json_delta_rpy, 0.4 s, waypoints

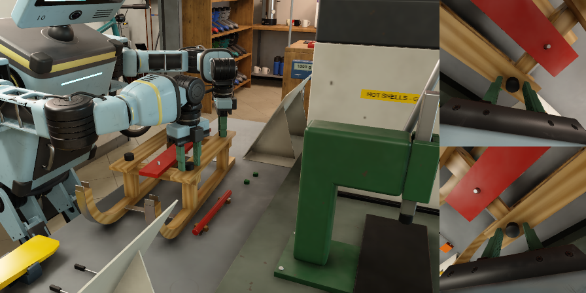R 504 -15 980, 1 0 -100, 40 92 0, 43. L 484 264 981, 0 0 -100, -50 86 0, 43. Base. Camera 972 -900 1436, -36 85 -38, 92 40 1

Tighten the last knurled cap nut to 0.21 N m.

{"right": {"position": {"x": -0.1, "y": 0.2, "z": 0.3}, "rotation": {"roll": -0.2, "pitch": 0.2, "yaw": 51.7}}, "left": {"position": {"x": 0.1, "y": 0.0, "z": 0.0}, "rotation": {"roll": 0.1, "pitch": 0.0, "yaw": 51.4}}, "base": {"forward": -0.1, "left": 0.0, "turn_left": 0.0}}
